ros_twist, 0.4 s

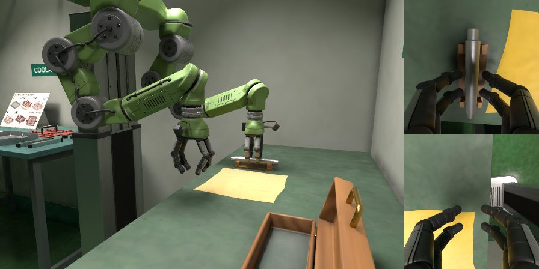R 281 -154 76, 0 0 -100, -100 9 0, 34, tips 18 -25 146, 18 25 146, -18 25 146, -18 -25 146. L 412 165 39, 0 0 -100, -1 -100 0, 32, tips 18 25 146, 18 -23 145, -18 -23 145, -18 23 145. Base. Camera 566 -895 311, -32 93 -17, 95 33 0

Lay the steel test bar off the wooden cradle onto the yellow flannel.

right_twist: {linear: {x: 0.000, y: 0.000, z: 0.000}, angular: {x: 0.00, y: 0.00, z: 0.00}}
right_gripper: {position: 0.034}
right_thumb: {thumb_x: 0.000, thumb_y: 0.000, thumb_z: 0.000}
right_index: {index_x: 0.000, index_y: 0.000, index_z: 0.000}
right_middle: {middle_x: 0.000, middle_y: 0.000, middle_z: 0.000}
right_ring: {ring_x: 0.000, ring_y: 0.000, ring_z: 0.000}
left_twist: {linear: {x: 0.001, y: -0.002, z: -0.020}, angular: {x: 0.00, y: 0.00, z: 0.00}}
left_gripper: {position: 0.032}
left_thumb: {thumb_x: 0.000, thumb_y: -0.004, thumb_z: -0.001}
left_index: {index_x: 0.000, index_y: 0.003, index_z: -0.002}
left_middle: {middle_x: 0.000, middle_y: 0.003, middle_z: -0.002}
left_ring: {ring_x: 0.000, ring_y: -0.003, ring_z: -0.002}
cmd_vel: {linear: {x: 0.000, y: 0.000}, angular: {z: 0.000}}
